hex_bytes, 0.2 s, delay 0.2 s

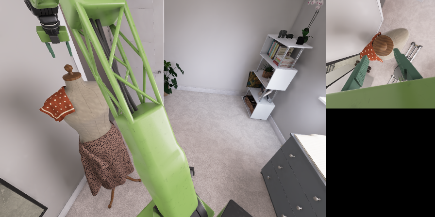R -530 247 752, -21 94 27, 88 6 48, 66. Base. Camera 1904, 0 63 78, 100 0 0

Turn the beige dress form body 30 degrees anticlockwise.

7FB8069667CA8018035C8800800800
